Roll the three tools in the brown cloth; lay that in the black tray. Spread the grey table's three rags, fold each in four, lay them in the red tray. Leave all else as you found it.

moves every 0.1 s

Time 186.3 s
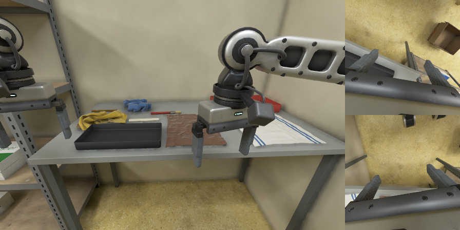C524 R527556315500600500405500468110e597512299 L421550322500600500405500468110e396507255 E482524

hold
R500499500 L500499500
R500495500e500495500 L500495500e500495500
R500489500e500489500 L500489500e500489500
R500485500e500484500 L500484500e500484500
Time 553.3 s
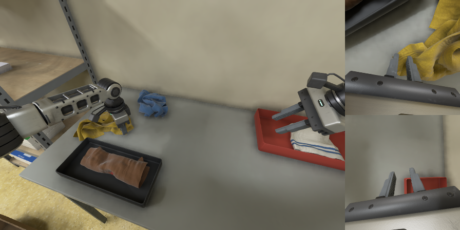C543 R575579323458585531511471595034e629530241 L446623354500600501443499582019e409557294 E503543

L500502499499500500494
hold
L500502498500500500496
hold
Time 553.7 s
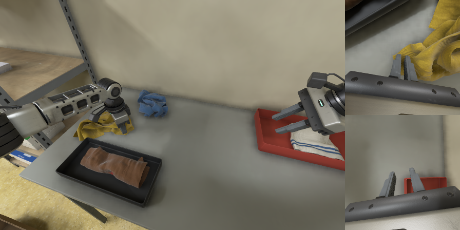C543 R575579323458585531511471595034e629530241 L446623354500600501443499582009e409557294 E503543

L500502499499500500495
hold
hold
hold
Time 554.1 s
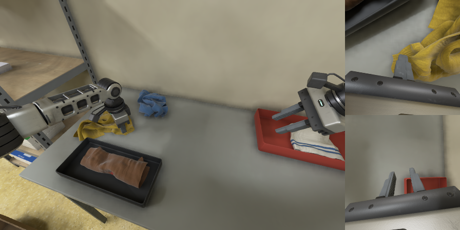C543 R575579323458585531511471595034e629530241 L446623354500600500443500582000e409557294 E503543

hold
hold
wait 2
L500498499500500500510
L499493499500498500520
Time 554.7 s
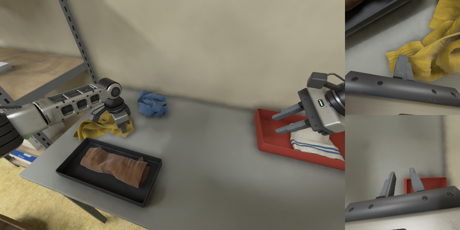C543 R575579323458585531511471595034e629530241 L447623354500600500443500582000e409557294 E503543

L498489499500497500500
L498488499500495500508
L499489499500494500500
L499491499500491500508
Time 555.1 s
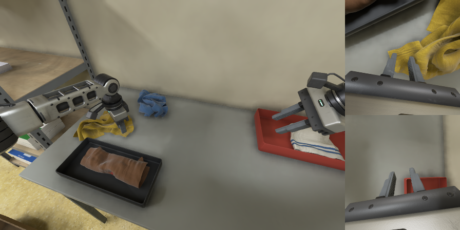C543 R575579323458585531511471595034e629530241 L446619354500600500437500578028e407556293 E503543

L498492499500489500500
L497493498500487500506
L497494498500486500500
L498495498500486500504
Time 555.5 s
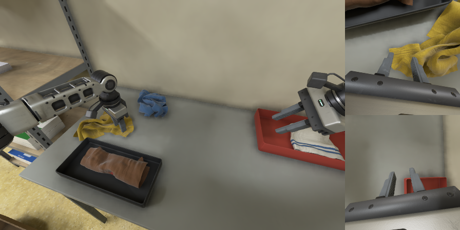C543 R575579323458585531511471595034e629530241 L445616353500600500424500565042e406555292 E503543

L499495499500488500500
L499496499500490500500
hold
L499500500500498500500
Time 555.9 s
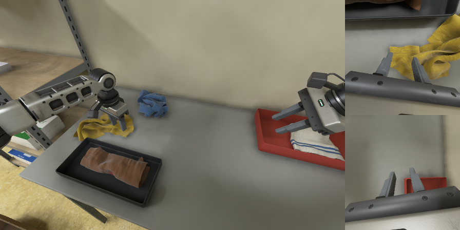C543 R575579323458585531511471595034e629530241 L444614352500600500416500554046e405555292 E503543

hold
hold
L501500500500504500500
L502500500500508500503
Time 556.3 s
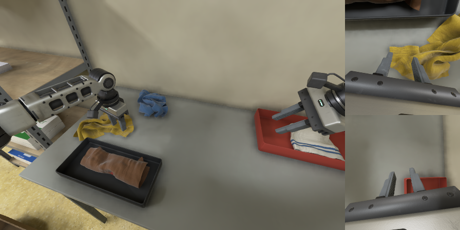C543 R575579323458585531511471595034e629530241 L444614352500600500416500555046e405555292 E503543

L503500501500511500500
L503500501500512500500
L502500502499514500500
L502500502499515500503
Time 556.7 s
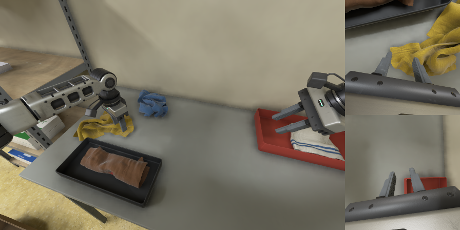C543 R575579323458585531511471595034e629530241 L445614353500600500427500569049e406554293 E503543

L503500501500515500500
L503500501500516500500
L503500502500517500500
L503500502500517500503
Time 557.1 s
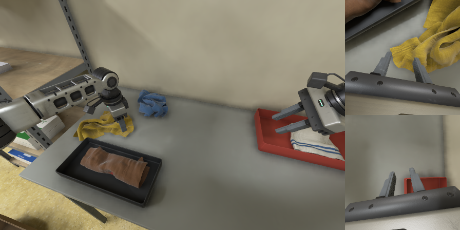C543 R575579323458585531511471595034e629530241 L447614354500600500446500584052e407554294 E503543

L504500502500518500500e502495503
L504500502500518500500
L504500502500518500500
L504500501500518499500
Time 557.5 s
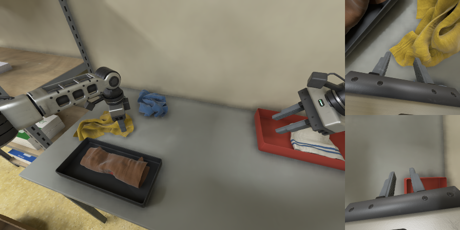C543 R575579323458585531511471595034e629530241 L448614354500600500470500595055e408553295 E503543

L503500502500518499500
L503500502500518500503
L503500502500517500500
L503500502500516500500
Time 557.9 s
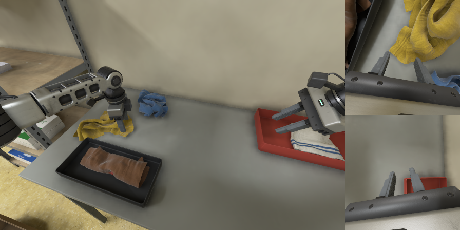C543 R575579323458585531511471595034e629530241 L449614355500600500496500600058e409552296 E503543

L503502502500517500500
L504505502500518500500
L503509501500516500500
L502511501500512500500
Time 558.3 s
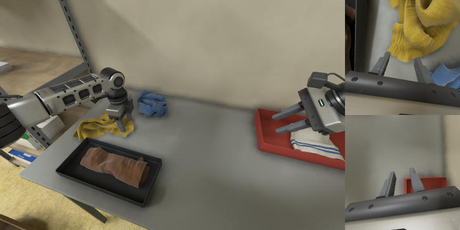C543 R575579323458585531511471595034e629530241 L451616356500600500521500598058e411553296 E503543

L501512500501508500500
L501512500501504500500
L500512500500502500500
L500512500500501500500
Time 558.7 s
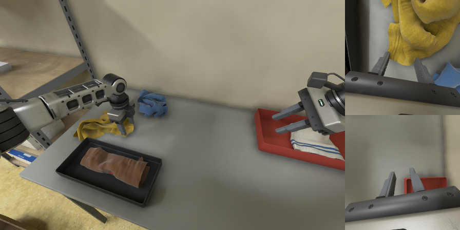C543 R575579323458585531511471595034e629530241 L451621356500600500528500596058e412555296 E503543

L500510500501501500500
L500508500501501500500
L500505500
L500505500500500500497
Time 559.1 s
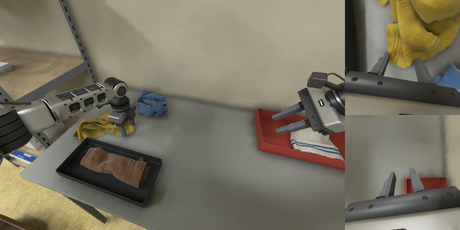C543 R575579323458585531511471595034e629530241 L451623356500600501530499595058e413556296 E503543

L500505500500500500496
hold
L499505500500500500503
hold
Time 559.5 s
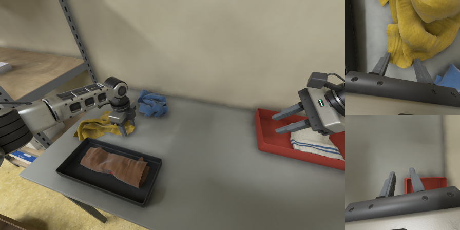C543 R575579323458585531511471595034e629530241 L451623356500600500530500595057e413556296 E503543

hold
L499504499500499500497
L499504499500499500490
L500504500
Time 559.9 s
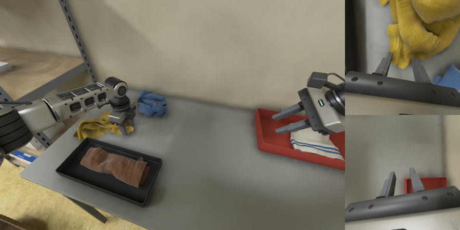C543 R575579323458585531511471595034e629530241 L451623356500600500530500596048e413556296 E503543

L500504500500500500496
hold
L499504499500500500493
hold
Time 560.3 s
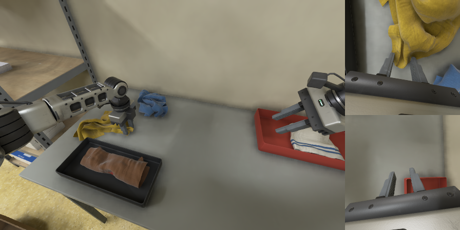C543 R575579323458585531511471595034e629530241 L451623356500600500530500595037e413556296 E503543

L499504500500500500494
hold
L500504500500499500494
hold
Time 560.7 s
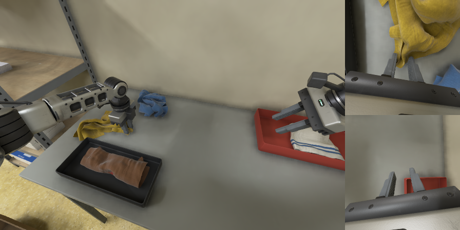C543 R575579323458585531511471595034e629530241 L451623357500600500530500596026e413556296 E503543

L500504499500500499494
hold
L499504499500500500494
hold
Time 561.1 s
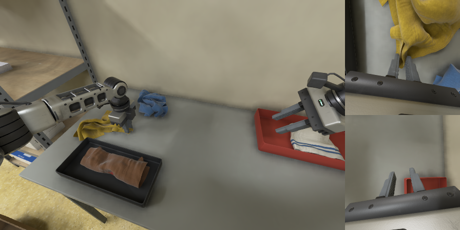C543 R575579323458585531511471595034e629530241 L451623356500600501530499595015e413556296 E503543

L499504499500500500494
hold
L500504499500499500497
hold
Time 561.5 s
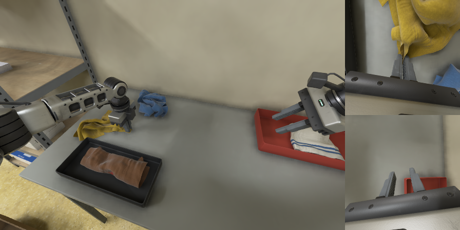C543 R575579323458585531511471595034e629530241 L451623356500600501530499596005e413556296 E503543

L500504500499500500500
hold
hold
L499503499
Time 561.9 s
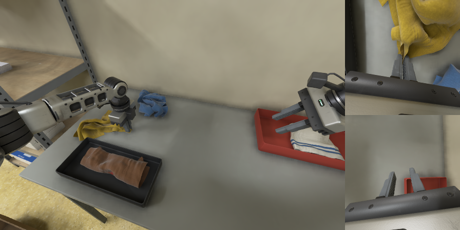C543 R575579323458585531511471595034e629530241 L451623357500600501530499595005e413556296 E503543

L499503499500500500500
hold
hold
L498495500
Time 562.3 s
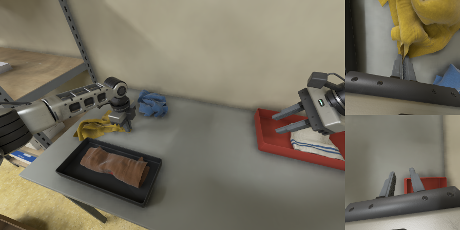C543 R575579323458585531511471595034e629530241 L451623356500600501530499595005e413556296 E503543

L497485500
L497475500500501500500e493485502
L496471500e492484501
L495468501500501500500
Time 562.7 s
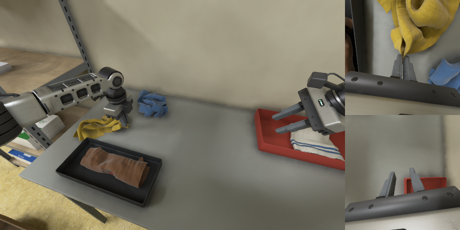C543 R575579323458585531511471595034e629530241 L450613356500600501531499595005e410552296 E503543

L496467501499501500500
L497465501499502500500
R500500500 L497467500
L497467500500502500500
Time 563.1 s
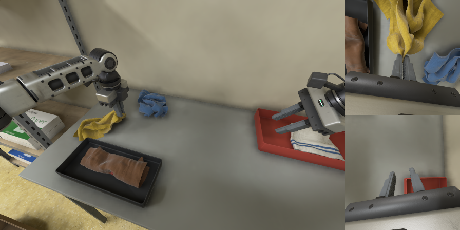C543 R575579323458585531511471595034e629530241 L448599357500600500533500594005e408546297 E503543

L498467500501504500500
L499467500502506499500
L499467501503507499500
L498466501504508499500
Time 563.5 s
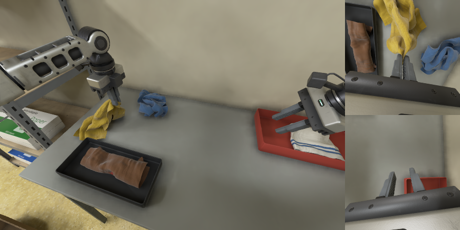C543 R575579323458585531511471595034e629530241 L448584357501600504541496591005e406541296 E503543

L498466500504509499500
L499466500504510499500e494482498
Re500498501 L499468500505510500500e494483499
L500469501505511500500
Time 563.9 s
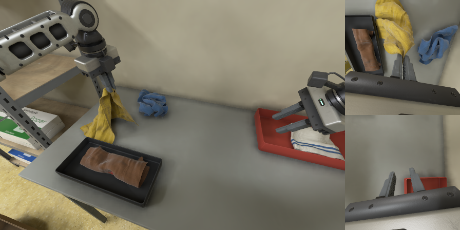C543 R575579323458585531511471595034e629529241 L447570357503599510554490583005e403534295 E503543

L500469501505511500500
L501470500505511500500
L504469499505511500500
L507468498506512500500
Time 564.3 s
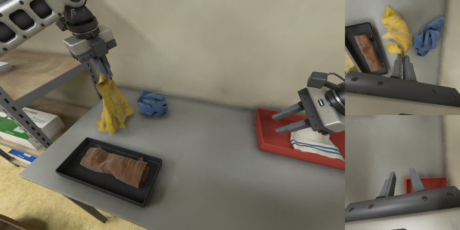C543 R575579323458585531511471595034e629529241 L448557357505598517567484572005e403529295 E503543

L510468498507513501500
L513468497507514501500
L516469496507514501500
L518470496508515502500
